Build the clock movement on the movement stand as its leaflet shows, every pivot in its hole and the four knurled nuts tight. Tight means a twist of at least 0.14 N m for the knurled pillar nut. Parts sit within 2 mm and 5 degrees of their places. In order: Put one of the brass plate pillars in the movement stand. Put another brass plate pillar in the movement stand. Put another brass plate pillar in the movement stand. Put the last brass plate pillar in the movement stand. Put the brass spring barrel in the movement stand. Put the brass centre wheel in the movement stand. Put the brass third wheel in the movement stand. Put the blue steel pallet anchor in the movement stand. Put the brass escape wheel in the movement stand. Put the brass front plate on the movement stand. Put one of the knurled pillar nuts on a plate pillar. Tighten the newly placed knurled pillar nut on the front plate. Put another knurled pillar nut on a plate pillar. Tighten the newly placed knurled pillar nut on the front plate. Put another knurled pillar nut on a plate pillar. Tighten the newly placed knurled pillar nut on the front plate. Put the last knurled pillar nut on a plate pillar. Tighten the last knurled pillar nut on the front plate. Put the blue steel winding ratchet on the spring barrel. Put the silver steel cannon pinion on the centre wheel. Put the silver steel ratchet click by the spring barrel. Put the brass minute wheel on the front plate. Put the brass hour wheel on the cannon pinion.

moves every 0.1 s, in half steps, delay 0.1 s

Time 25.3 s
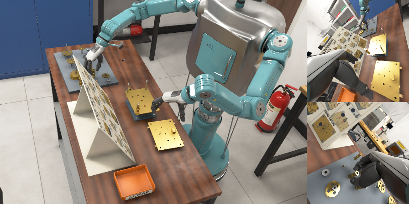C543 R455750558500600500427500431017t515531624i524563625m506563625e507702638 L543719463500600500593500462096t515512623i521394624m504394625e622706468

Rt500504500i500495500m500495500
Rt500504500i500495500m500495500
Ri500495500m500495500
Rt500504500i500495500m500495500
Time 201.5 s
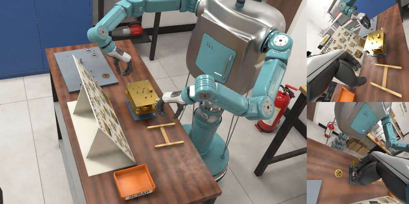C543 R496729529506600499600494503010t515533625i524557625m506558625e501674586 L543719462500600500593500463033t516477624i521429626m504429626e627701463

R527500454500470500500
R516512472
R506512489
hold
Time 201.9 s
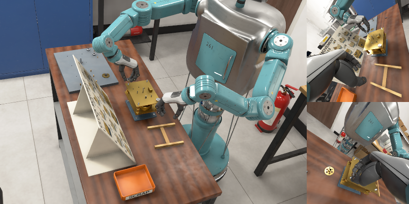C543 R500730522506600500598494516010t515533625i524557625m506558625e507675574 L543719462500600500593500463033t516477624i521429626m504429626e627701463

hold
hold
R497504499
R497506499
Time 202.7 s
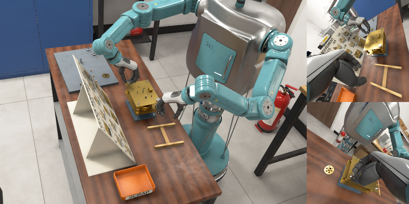C543 R500731522506600500599494516010t515533625i524557625m506558625e508676574 L543719462500600500593500462033t516477624i521429626m504429626e627701463

R500504500
R500508500
R500508500500498504500
R502506499499498507500
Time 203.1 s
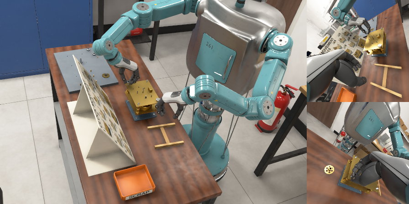C543 R500732522504600499599496517010t515533625i524558625m506558625e507676574 L543719462500600500593500462033t516477624i521429626m504429626e627701463

R502502499498500505500
hold
Rt503511497i498494498
hold
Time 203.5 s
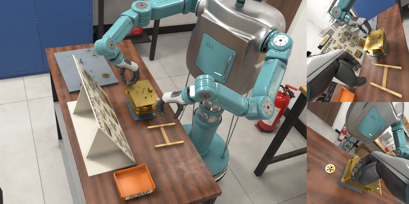C543 R500732522502600499599498516010t515533625i524558625m506558625e506676576 L543719462500600500593500462033t516477624i521429626m504429626e627701463

Rt503513497i498493498
R498504501502500499500t502514496i498492497m500494498
R497506499503500497500t502515496i498491497
R499506498m500494497
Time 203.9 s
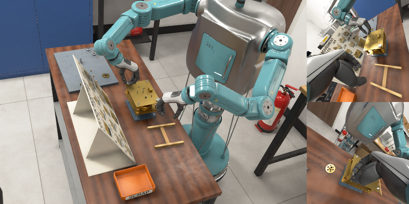C543 R500733522504600500599496516010t516533625i524558626m506557625e507676574 L543719462500600500593500462033t516477624i521429626m504429626e627701463

R499506498501504497500t501514496
R499502498501520497500
R498502501502540499500
R498502501500566500500e456494587
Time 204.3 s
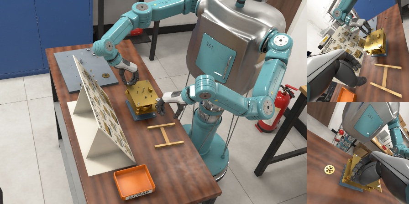C543 R500733522505600500600495502009t516533625i524558626m506557625e505677578 L543719462500600500593500462033t516477624i521429626m504429626e627701463

R498502501498588501500t501512496i498492497m500495498
R499502503498598501500
R501502502499598498500t501511497e473486615
R501502502499598498500t501512497i498491497m500494498
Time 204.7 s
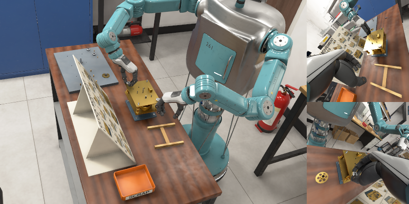C543 R500733522503600497574496433010t515533625i524558625m506558625e497675602 L543719462500600500593500462033t516477624i521429626m504429626e627701463

R500502500499598498500t502515496i498491497
R501502502497586499500m500493497
R500502500497572499500t502514496m500494498e501454539
R500502500500564500500t502512497i499493498m500495498
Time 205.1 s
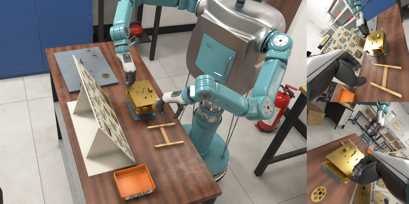C543 R500733522500600495524495403010t514533625i524557625m507558625e496667615 L543719462500600500593500462033t516477624i521429626m504429626e627701463

R501502502500558500500t502511497i499494498m499496498
R503504501499554498500t502510497e502480506
R503504501499554498500t502508498i499495498m500497499e499514509
R503504501501562497500t503508498e497546508
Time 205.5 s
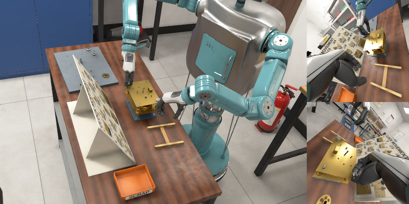C543 R500734522499600495484495401010t513533625i524557625m506559626e496663617 L543719462500600500593500463033t516477624i521429626m504429626e627701463

R502504499502578499500t504509498i499495498m500495498e496554495
R502502499500592500500
R502502499498600501500t504510497
R502502499498594501500i498494498m500494497
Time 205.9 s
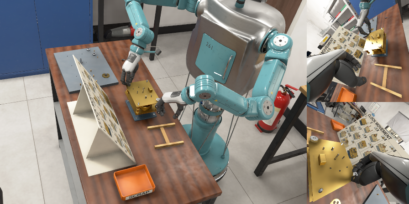C543 R500734522497600496433495426009t514533625i524557625m506558626e496671611 L543719462500600500593500462033t516477624i521429626m504429626e627701463

R504502498500574500500e506506430
R502502499503550501500t502506499i499496499m500496499
R502500499503524501500t500501500i500499500m500499500
R502502499502508499500t500499500i500501500m500501500
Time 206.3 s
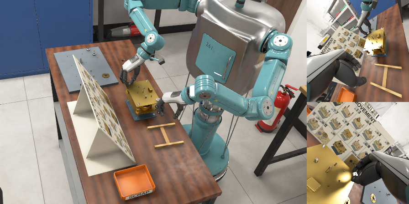C543 R500733522495600497410494457011t514533625i524557625m507559626e497672601 L543719462500600500593500462033t516477624i521429626m504429626e627701463

R502502499t500499500i500502500m500502500
Rt501498500i500503500m500502500
Rt501498500i500503500m500502500
Rt501496500i500505500m500505500
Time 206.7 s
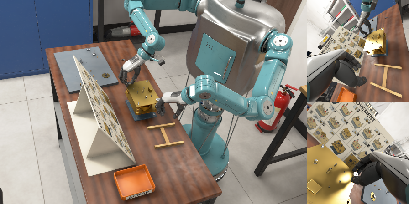C543 R500734522495600498410495457016t514531625i524560625m506562626e497672600 L543719462500600500593500462033t516477624i521429626m504429626e627701463

Rt500497499m500505499
Rt500499499m500503499
Rm500500499
R500500500500492500500m500499500
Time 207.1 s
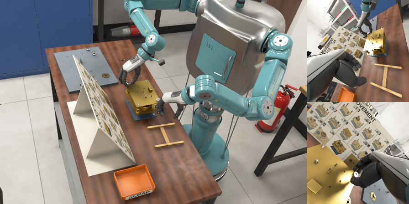C543 R500734522495600498410495457022t515528624i524564625m506566625e497672600 L543719462500600500593500462033t516477624i521429626m504429626e627701463

R500500500500474500500
R499500503500452500500
R497500503500428500500
R499500503500410500500e496486575
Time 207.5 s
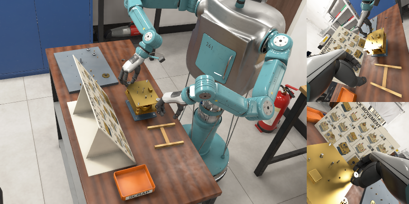C543 R500734522496600497429495430021t515529624i524564625m506565625e496672609 L543719462500600500593500462033t516477624i521429626m504429626e627701463

R499502503499402498500
R498500501499406498500e501468540
R496498502499422498500
R496498500497434499500
